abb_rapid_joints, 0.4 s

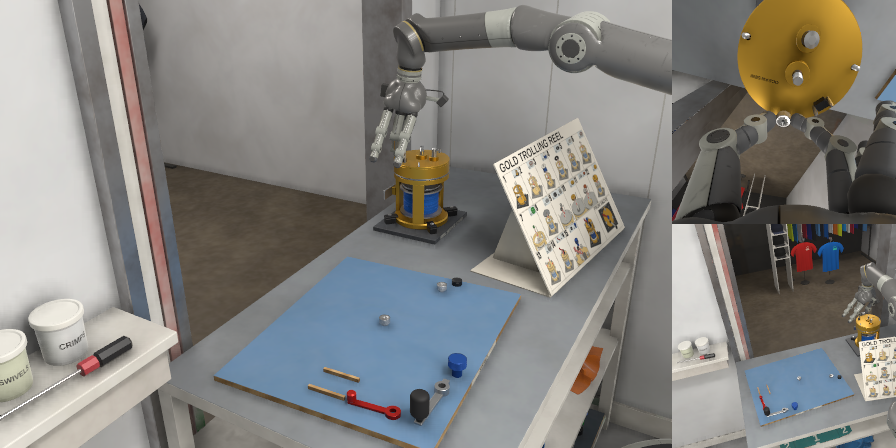R joints 5 71 -6 28 -20 87 -135, 870 -89 1006, 15 -2 -99, -20 98 -5, 17, tips 0 -22 175, 30 119 162, 0 18 178, -30 119 162. Torso joints 818. Base. Camera 98 1320 1522, 52 -75 -41, -83 -56 -4
MoveAbsJ [4.9,70.6,-5.7,27.5,-20.0,87.0,-134.8], vmax, fine, tool0;
g_MoveTo 17.1;
Set_thumb [0.0,-22.1,175.3];
Set_index [30.3,119.2,161.6];
Set_middle [0.0,18.3,177.5];
Set_ring [-30.3,119.1,161.8];
Set_torso [818.1];
Set_base [0.0,0.0,0.0];

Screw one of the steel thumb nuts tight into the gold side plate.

MoveAbsJ [4.3,71.4,-8.4,26.1,-18.0,88.3,-113.5], vmax, fine, tool0;
g_MoveTo 1.9;
Set_thumb [0.0,-15.1,173.0];
Set_index [30.3,106.7,169.9];
Set_middle [0.0,6.5,172.9];
Set_ring [-30.3,106.4,170.4];
